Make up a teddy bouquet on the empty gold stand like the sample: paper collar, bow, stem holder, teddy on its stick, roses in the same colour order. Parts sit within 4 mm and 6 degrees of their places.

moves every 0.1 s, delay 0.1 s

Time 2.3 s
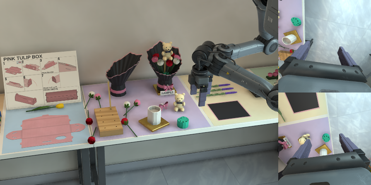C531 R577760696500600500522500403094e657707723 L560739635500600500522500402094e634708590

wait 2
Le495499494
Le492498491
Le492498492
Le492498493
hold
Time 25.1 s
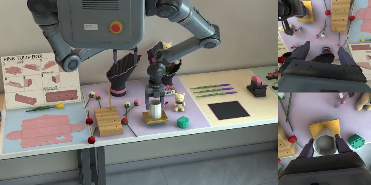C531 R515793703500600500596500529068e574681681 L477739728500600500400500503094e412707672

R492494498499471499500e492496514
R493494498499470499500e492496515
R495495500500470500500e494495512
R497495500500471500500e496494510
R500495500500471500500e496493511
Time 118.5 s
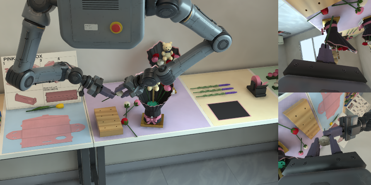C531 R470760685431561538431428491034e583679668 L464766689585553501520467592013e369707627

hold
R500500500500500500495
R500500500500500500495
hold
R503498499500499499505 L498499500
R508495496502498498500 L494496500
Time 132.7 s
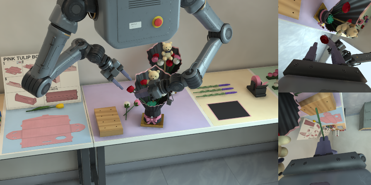C531 R491756675410540518489520403003e595687708 L480739670561578514569439538047e390702606

R499497498503496503500
hold
hold
hold
L505506501
L510512502
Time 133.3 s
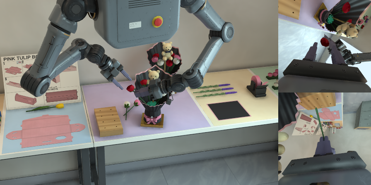C531 R490755674409537516492523403003e595686708 L480739670561578514569439538047e391702606

L513516503
L514517503499500500495
L511514502
R500500500501499500500 L506509502
L503504501
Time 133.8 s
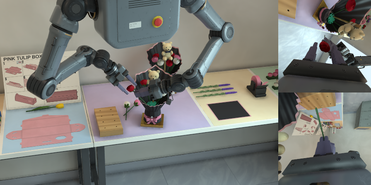C531 R491755674409537516492523403003e595686708 L486747672562578513569439539042e397705605

R500500500500500500500 L501501500501500500495
hold
R500500500 L499499500500500500495
hold
L500500500500500500495
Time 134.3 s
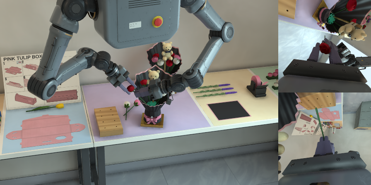C531 R490755674408537516493523403003e595686708 L487748672562578513569439539033e397705605

hold
L500500500500500500495
L500500500500500500505
L500500500500500500505
hold
L500500500500500500505
hold
hold
R500500500500500500515
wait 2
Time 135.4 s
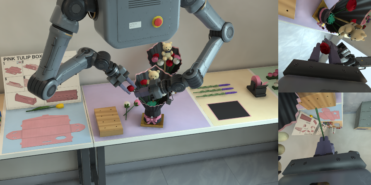C531 R491755674408537516493523403003e595686708 L487748672562578513569439539030e397705604

hold
hold
hold
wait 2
R503498500
R508495499501499499500
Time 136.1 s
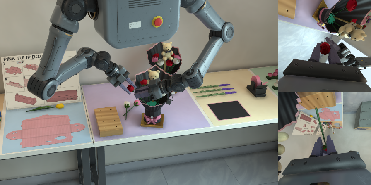C531 R491755674408537516493523403018e595686708 L487748672562578513569439539029e397705604

R514490500503497498500
R518483503506494496500e521474507
R516477509509489492503e525462511 L499497500501501501500
R510473517513485488500 L498494500502502502500
R500474524514482485500 L498490500506504506500
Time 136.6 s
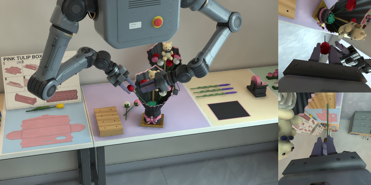C531 R499745678412547507512537408018e606669713 L486746672561578514570439537029e396705605

R490478528513481483500 L501486500511508511500
R485483529512482483500 L508486500514511515500
R483488528510484484500 L516489502515512518500
R483493526508486484500 L524493504515514521500
R483498525507488485500 L531497505515515522500e538515535
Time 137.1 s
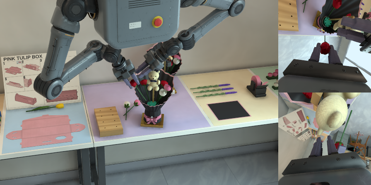C531 R491736693431572494552544427021e605656725 L493740672540588525590458506029e407710613

R484502524506488486500 L535503507514516524500e539511541
R483505523505488485500 L533509509513518526500e548508540
R484509524505488484500 L530513512511517524500
R482514527505487482500e430496543 L523519513508514520500
R481520529505485480500 L514523512505510514500e515495538
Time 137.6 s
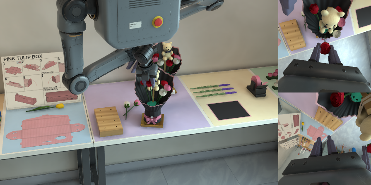C531 R482740707457590490578532446021e577656747 L510746678509592539596503471029e429713636

R481527531506484478500 L506523511502505508500e500494536
R483534529505484478500 L501518508500502503500e496495525
R486541526504484480500 L500509504
R490547523504485482500 L501504501
R494551519504487484500
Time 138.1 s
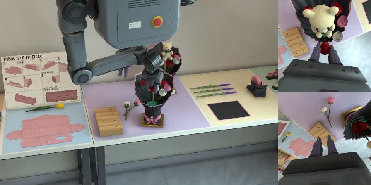C531 R473760724497600491597501475021e537659754 L512754682504591540593511466029e429711647

R498552515503489487500
R502553512503490489500
R505553509503492491500
R506551506502494493500e472524477
R507543503502495495500e479520479
